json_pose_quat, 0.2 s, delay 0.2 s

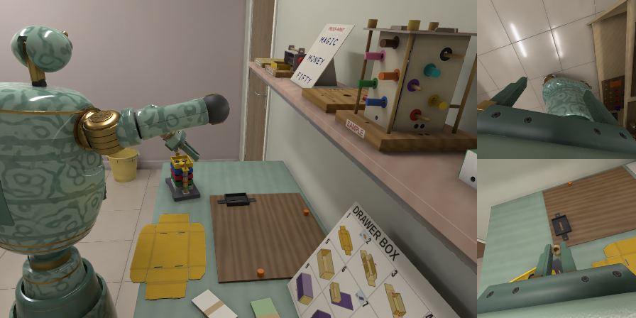R 414 -328 997, 33 -64 -70, -89 -45 -1, 16. L 371 179 725, 0 0 -100, 0 -100 0, 110. Base. Camera -586 -897 1482, 85 34 -40, 38 -92 4
{"right": {"position": [0.414, -0.328, 0.997], "rotation": [0.200, 0.785, -0.484, 0.332], "gripper": 0.016}, "left": {"position": [0.371, 0.179, 0.725], "rotation": [0.000, -1.000, 0.000, 0.001], "gripper": 0.110}, "base": [0.000, 0.000, 0.000]}

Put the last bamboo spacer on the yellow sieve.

{"right": {"position": [0.411, -0.260, 1.001], "rotation": [0.189, 0.799, -0.464, 0.333], "gripper": 0.000}, "left": {"rotation": [0.000, -1.000, 0.000, 0.000]}}
